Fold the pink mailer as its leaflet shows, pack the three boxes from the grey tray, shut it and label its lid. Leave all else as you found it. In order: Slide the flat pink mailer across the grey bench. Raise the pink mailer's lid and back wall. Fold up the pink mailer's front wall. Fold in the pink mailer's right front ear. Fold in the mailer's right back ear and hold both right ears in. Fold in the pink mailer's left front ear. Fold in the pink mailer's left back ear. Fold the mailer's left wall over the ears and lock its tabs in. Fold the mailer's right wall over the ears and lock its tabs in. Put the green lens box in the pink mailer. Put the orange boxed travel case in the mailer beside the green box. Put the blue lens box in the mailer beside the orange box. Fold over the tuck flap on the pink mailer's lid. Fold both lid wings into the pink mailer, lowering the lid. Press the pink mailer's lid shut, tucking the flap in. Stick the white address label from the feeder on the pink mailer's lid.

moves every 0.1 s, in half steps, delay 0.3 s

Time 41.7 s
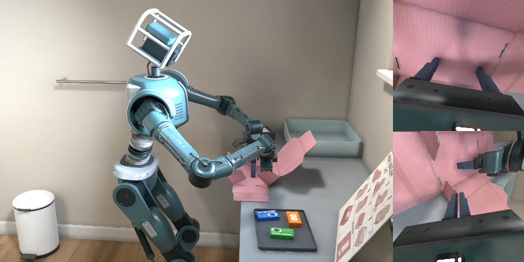C518 R571684670514574566500433574011e504655591 L562706707501600499511500599089e535645778

R494492498472448481500
R498496499472450484518
R503494499473450486500
R502496501473448486523
R503496502474446489500
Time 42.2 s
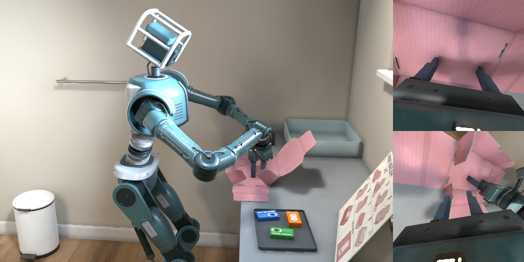C518 R565679669507586550448460576042e507648590 L562706707501600499511500599089e535645778

R505498503473444494527
R507498507471442497500
R509500508470442498530
R510502510468440500500e544460559
R510502510469442503500
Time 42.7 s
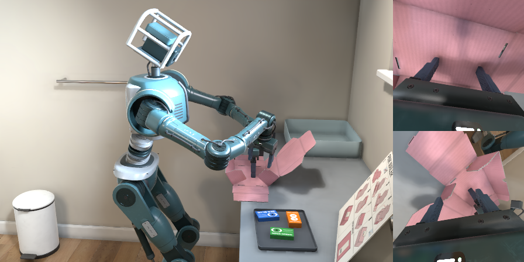C518 R565678669496596529414482548083e517641597 L562706707501600499511500599089e535645778

R507500507479462503500
hold
hold
R509528501
R514550505499500502500
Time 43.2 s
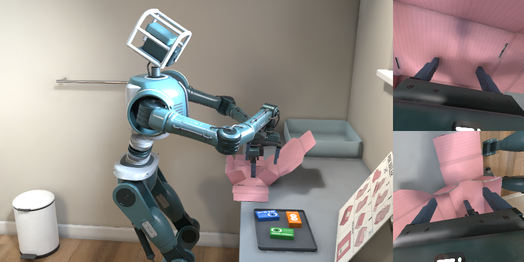C518 R566677671488599502401488510108e527633611 L562706707501600499511500599089e535645778

R513552506
R507536505
R491520503
R474510502
R459504503501500498500
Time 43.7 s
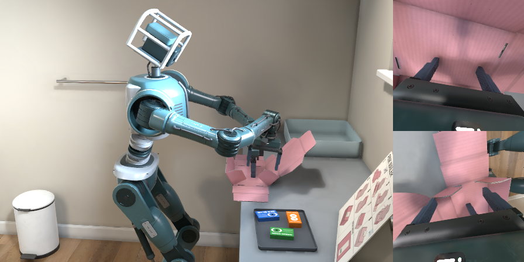C518 R568685672488599501401488510108e527636614 L562706707501600499511500599089e535645778

R451504505
R455506506499500497500
R469508503499500497487
R483510503500500493500
R493514500500500490479
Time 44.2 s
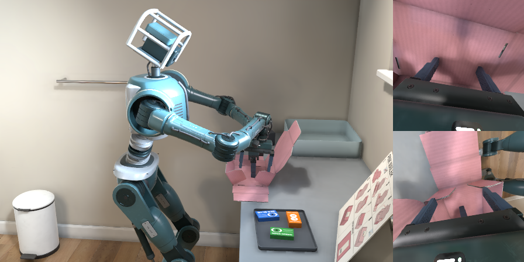C518 R559687673490599502401490510108e524639610 L562706707501600499511500599089e535645778

R499516502498500492500
R502518501499500494485
R503522502
R504522501499500497487
R504524501
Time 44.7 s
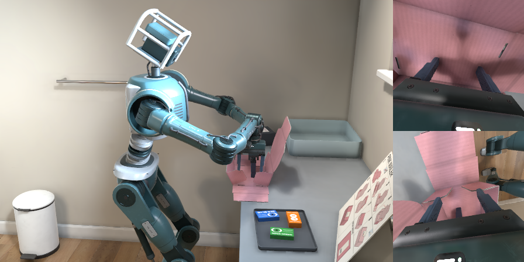C518 R556688673498600501401498510078e523640606 L562706707501600499511500599089e535645778

R504524501499500497492
R503526499
R503524499500500500497
R500526500
R500524500
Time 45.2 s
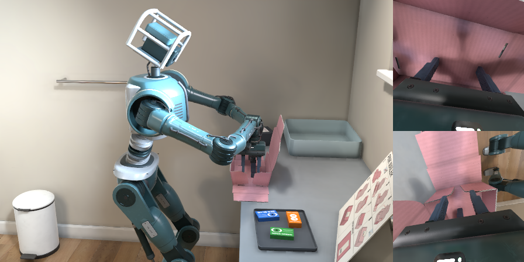C518 R557690673501600501401501510052e522641606 L562706707501600499511500599089e535645778

R500524500
hold
hold
R501524498501500503493
R503524499501500503484
R504524498
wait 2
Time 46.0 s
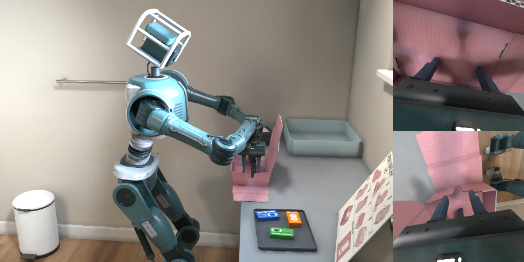C518 R557690673501600501401501510042e522641606 L562706707501600499511501599089e535645778

L496496517501500503472
L495458528501500503460
R504514498 L493424542494502501460e490462554
L487416554487506501460e478454575
L479426570481508504460
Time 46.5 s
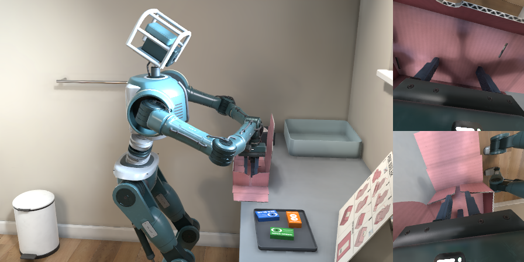C518 R557691673501600501400500510031e522642606 L562706708500600500511500599089e535645779

L470438579474508506460
L461454582468508507460
L453472579465506505460
L441488571462502506466
L430498563463502508500
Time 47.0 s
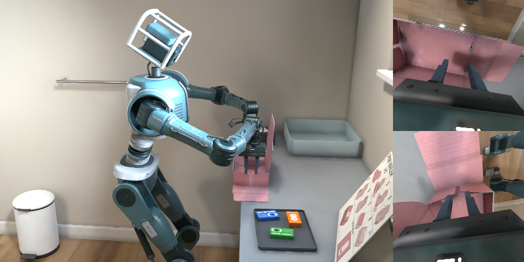C518 R557691673500600501401500510031e522642606 L557687724498599487515513598044e526635799

L428502552463502508500
L435508538464500507500
L454528522469500506500
L471552507477500506500
L486582500482500505500
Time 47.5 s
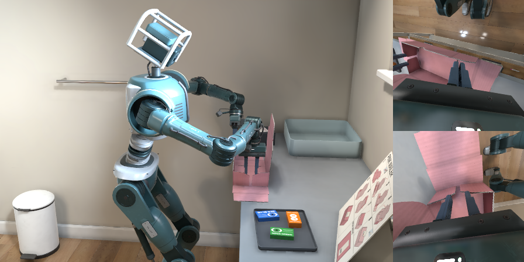C518 R557691673500600501401500510031e522642606 L541683741492589455517545587000e497627823

L491596499488500504500
L496568499
L498528499497500501500
hold
hold
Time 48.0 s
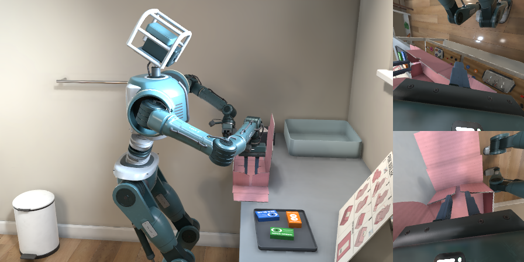C518 R557691673500600501401500510031e522642606 L533698744489577438514563576000e488627826

hold
hold
L503500499
L504500501
hold
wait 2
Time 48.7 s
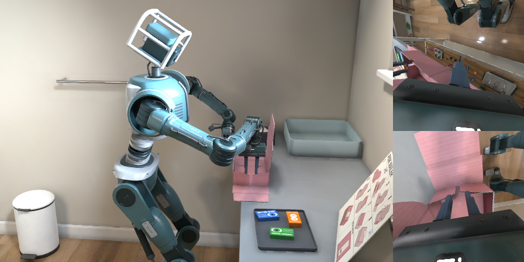C518 R557691673500600501401500510031e522642606 L533701744489576437514564575000e489628825

L534510497
L565516494
L582512486e555536472
L578506478
L569502460
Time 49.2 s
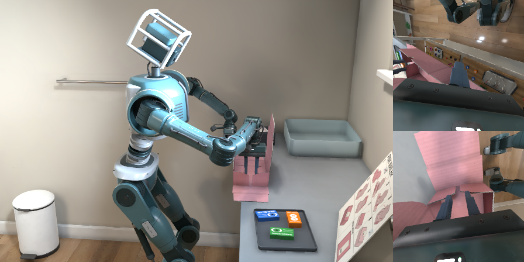C518 R557691673501600501401501510031e522642606 L537702743489576437514564575000e490629825

L554502442
L531502429
L510500422
L482500427
L464500436
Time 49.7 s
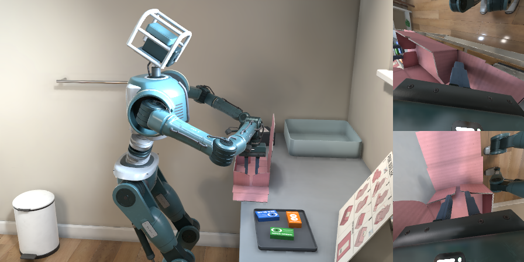C518 R557691673501600501401501510031e522642606 L554703734489577437514564575000e504638816

L457502456
L463502472
L478502490
L494502501
L530502520
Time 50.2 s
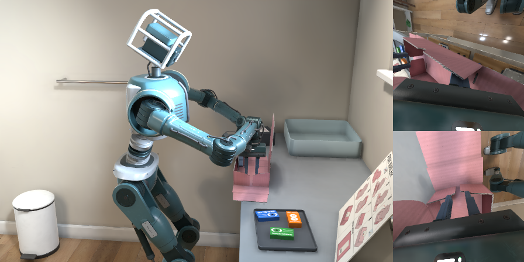C518 R557691673501600501401501510031e522642606 L548703718489577437514564575000e510643811

L561500539e511492495
L569494555502496501500
L561490563503490499500
L546488570506478499500
L538490572508466498500
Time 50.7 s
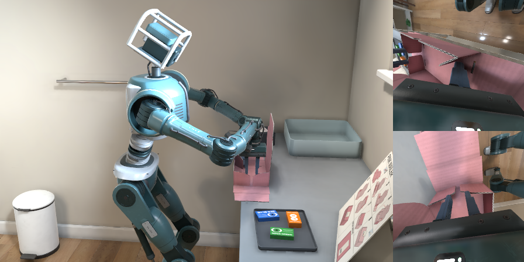C518 R558691673501600501400501510031e522641606 L555703724489577437513564576000e510641811

L531494565510462500500
L529500556512462501500
L531502550512464501500
L539502549509466501500
L560504546509470501500
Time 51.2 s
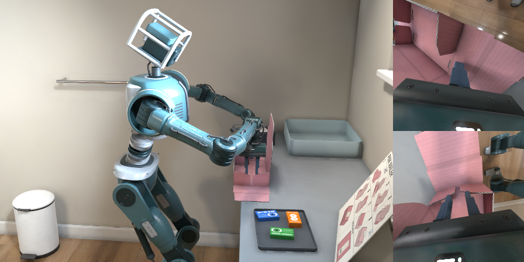C518 R558691673501600501401501510031e522642606 L564701740504581441494559580000e505637816

L582504539508476503500
L589504512502486501500e550512466
L582506483496496499500
L549506456486500493500
L517506444480500491500
